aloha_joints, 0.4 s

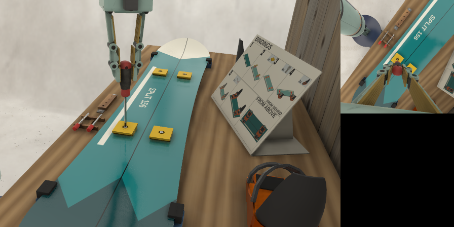R joints 91 18 115 0 47 -120, 20 -616 190, 0 0 -100, 49 -87 0, 31. Torso joints 20. Base. Camera -764 -834 483, 88 10 -46, 14 -99 7
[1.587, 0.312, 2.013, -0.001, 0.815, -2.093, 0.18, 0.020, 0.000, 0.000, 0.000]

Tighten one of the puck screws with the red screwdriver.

[1.595, 0.319, 2.007, 0.015, 0.821, -1.876, 0.13, 0.020, 0.000, 0.000, 0.000]
